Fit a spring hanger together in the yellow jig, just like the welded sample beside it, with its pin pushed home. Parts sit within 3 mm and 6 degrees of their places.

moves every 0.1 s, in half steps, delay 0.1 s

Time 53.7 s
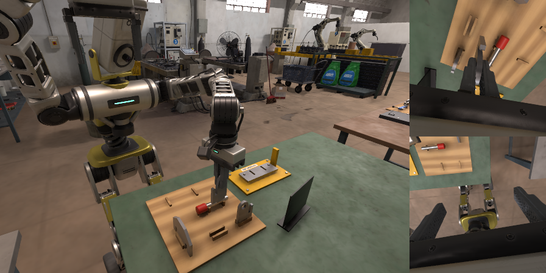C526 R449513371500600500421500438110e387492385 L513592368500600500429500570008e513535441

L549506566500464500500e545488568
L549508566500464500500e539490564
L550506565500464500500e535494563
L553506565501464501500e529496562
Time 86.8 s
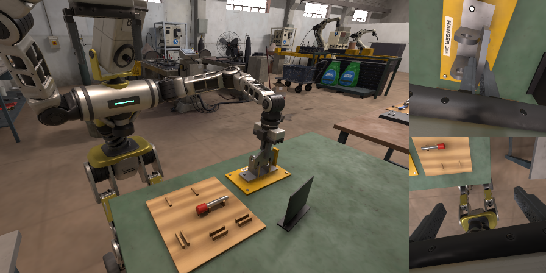C526 R449513371500600500421500438110e387492385 L561607425500600500551500414008e532542491

L500506500
L500510500
L500510500
L500510500
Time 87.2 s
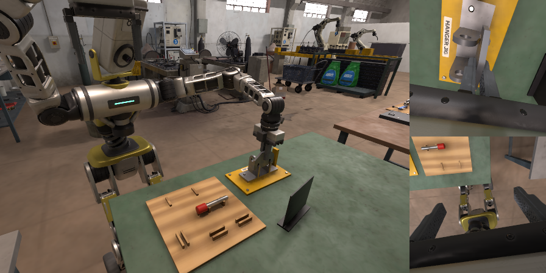C526 R449513371500600500421500438110e387492385 L561609425500600500551500414008e532542490

L499510499
L499510499
L499508499
L500504500
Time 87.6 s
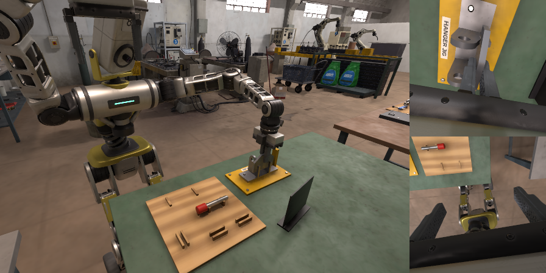C526 R449513371500600500421500438110e387492385 L561612425500600500551500414008e533543490

hold
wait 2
L499502501
L499504501
L500508500
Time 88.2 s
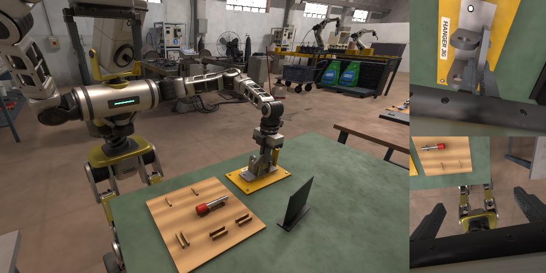C526 R449513371500600500421500438110e387492385 L561613425500600500551500414008e533544490

L500510500
L500510500
L499508499
L499508499
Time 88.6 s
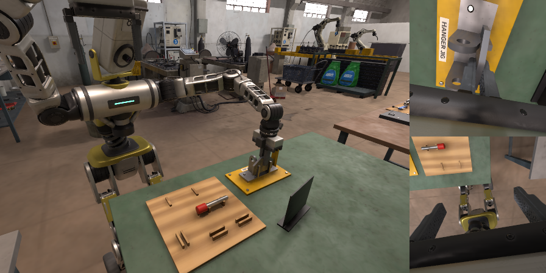C526 R449513371500600500421500438110e387492385 L561615425500600500551500414008e533545490

L500510500
L499508501
L499506501
hold
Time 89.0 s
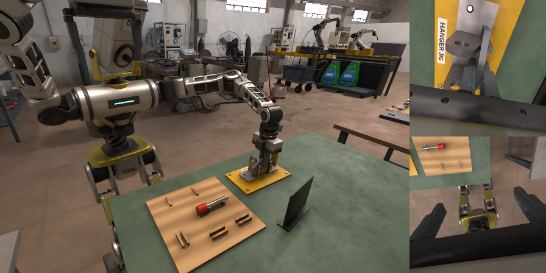C526 R449513371500600500421500438110e387492385 L561617425500600500551500414008e533546490

hold
hold
L500504500501500501518
L500502500
